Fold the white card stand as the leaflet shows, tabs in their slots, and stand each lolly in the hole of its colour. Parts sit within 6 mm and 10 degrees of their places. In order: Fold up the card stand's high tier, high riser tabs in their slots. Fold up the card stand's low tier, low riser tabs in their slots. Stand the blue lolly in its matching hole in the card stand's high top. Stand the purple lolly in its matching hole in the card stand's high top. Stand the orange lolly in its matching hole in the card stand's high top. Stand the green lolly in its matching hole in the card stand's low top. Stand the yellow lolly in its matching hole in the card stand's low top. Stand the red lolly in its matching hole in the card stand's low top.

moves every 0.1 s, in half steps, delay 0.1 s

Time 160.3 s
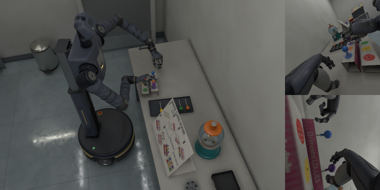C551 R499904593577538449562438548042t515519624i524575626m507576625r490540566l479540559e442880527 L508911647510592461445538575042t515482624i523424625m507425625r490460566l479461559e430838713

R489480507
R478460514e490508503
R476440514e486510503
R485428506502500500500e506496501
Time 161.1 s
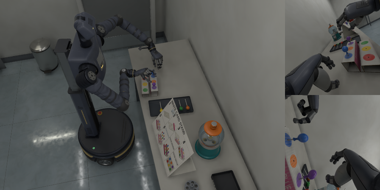C551 R498887593575543450565437543042t515519624i524575626m507576625r490540566l479539560e444879524 L508911647510592461445538575042t515482624i523424625m507425625r490460566l479461559e430838713

R559492460533512514500e504494478
R558496464533512514500e504496484
R560500466533514514500e505496488
R560504464533512514500e505494490
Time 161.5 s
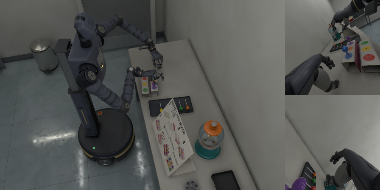C551 R512885582564565458576437519042t515519624i524575626m507576625r490540566l479539560e446877519 L508911647510592461445538575042t515482624i523424625m507425625r490460566l479461559e430838713

R558504466533512514500e505494490
R558506468533512514500
R557508470533512514500
R558510468533512516500
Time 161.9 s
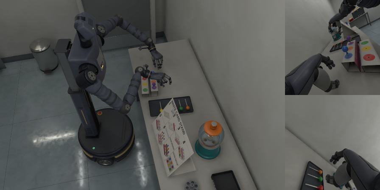C551 R525887575552580471583444496042t515519624i524575626m507576625r490540566l479539560e447876517 L508911647510592461445538575042t515482624i523424625m507425625r490460566l479461559e430838713

R556512468533512516500
R556514468533512514500
R556516466533512514500e512488497
R556518464533512514500e515486496
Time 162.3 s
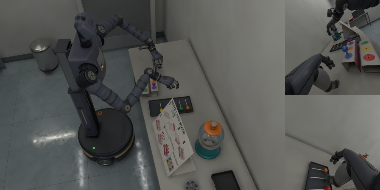C551 R537890569540591488587458475042t515519624i524575626m507576625r490540566l479539560e448875517 L508911647510592461445538575042t515482624i523424625m507425625r490460566l479461559e430838713

R557522460533512514500e514488497
R557528460533512514500e514488499
R557532456533512514500
R553536453533512514500
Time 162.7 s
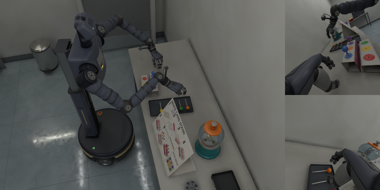C551 R549895562530595509588476459042t515519624i524575626m507576625r490540566l479539560e452872517 L508911647510592461445538575042t515482624i523424625m507425625r490460566l479461559e430838713

R548546449529512511500
R542552446525510511500
R529548455517508508500
R515534469510504503500
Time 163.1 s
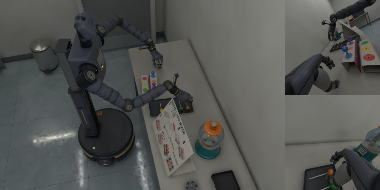C551 R560905551522594528585496448042t515519624i524575626m507576625r490540566l479539560e455869517 L508911647510592461445538575042t515482624i523424625m507425625r490460566l479461559e430838713

R504518484
hold
hold
hold
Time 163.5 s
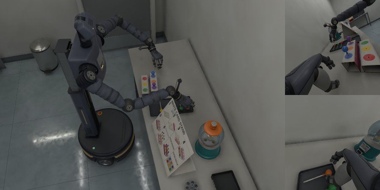C551 R562910547521592532584499446042t515519624i524575626m507576625r490540566l479539560e455868516 L508911647510592461445538575042t515482624i523424625m507425625r490460566l479461559e430838713

R500522500t500504500i500496500m500496500
R500542500i500497500m500498500r500500499l500500499
R500550500t500503500i500496500m500497500r499500500l500500499
R500544500t500503500r500500499
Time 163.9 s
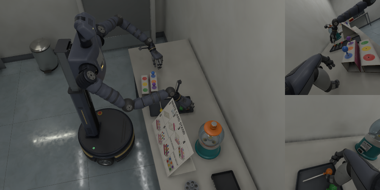C551 R562913547521593532584499446039t515520624i524574626m507574625r490540566l479539560e455869517 L508911647510592461445538575042t515482624i523424625m507425625r490460566l479461559e430838713

R500538500i500498500m500498500r500500498l500500499
R500530500t500500501i500500499r500500501l500500501
R498516500t500499500r500500501
Ri500501500
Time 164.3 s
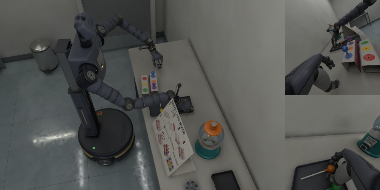C551 R562923547521593532584499446033t515523624i524571625m507571625r490540565l479539559e455869520 L508911647510592461445538575042t515482624i523424625m507425625r490460566l479461559e430838713

R500500498
hold
R500500500
Rt500504500i500496500m500496500
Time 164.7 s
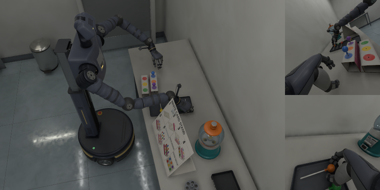C551 R562924547521593532584499446034t515522624i524572625m507571625r490540566l478539560e454869520 L508911647510592461445538575042t515482624i523424625m507425625r490460566l479461559e430838713

Rt500512500i500488500m500489500
Rt500504500i500495500m500497500
Rt501507499i500497499m500497499r500500499l500500499
Rt501513496i499497498m499495497r500500497l501500497
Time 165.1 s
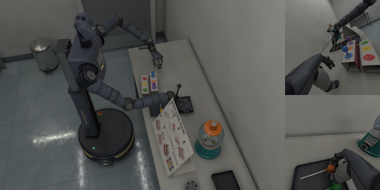C551 R562924547521593531584499446024t515527625i524565626m507566626r490540566l478539560e454869520 L508911647510592461445538575042t515482624i523424625m507425625r490460566l479461559e430838713

Rt501514496i499495498
Rt501512497m499494498r500500497l501501497
Ri499494499m500492498r500500497l501501497
hold
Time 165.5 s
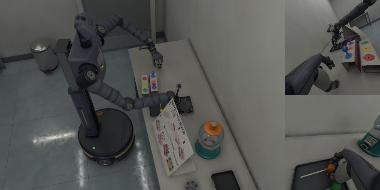C551 R562924547521593532584499446021t515530624i524565625m506566625r490540563l479540556e454869520 L508911647510592461445538575042t515482624i523424625m507425625r490460566l479461559e430838713

Rt501512497r500500497l500500498
R500494500m500493497r500500497l500500498
R500472500
R500450498r500501497l500501498e502494482
